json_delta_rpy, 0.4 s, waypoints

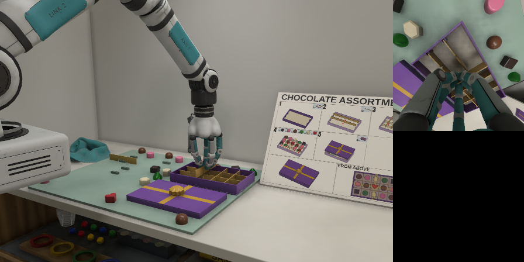R 654 -24 61, 0 0 -100, 18 -98 0, 10, tips 0 -11 145, 9 -2 148, 8 12 146, -8 12 147, -9 -2 148. Base. Camera -185 -714 401, 74 64 -21, 65 -76 -1

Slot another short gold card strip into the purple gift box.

{"arm": {"position": {"x": 0.0, "y": 0.0, "z": -10.0}, "rotation": {"roll": 0.0, "pitch": -0.1, "yaw": 0.0}, "grip": 0.00, "thumb": {"thumb_x": 0.0, "thumb_y": 3.9, "thumb_z": -0.4}, "index": {"index_x": -5.6, "index_y": 4.0, "index_z": -3.3}, "middle": {"middle_x": -2.2, "middle_y": -4.7, "middle_z": -2.3}, "ring": {"ring_x": 2.5, "ring_y": -4.7, "ring_z": -2.8}, "little": {"little_x": 5.7, "little_y": 4.0, "little_z": -3.4}}, "base": {"forward": 0.0, "left": 0.2, "turn_left": 0.0}}
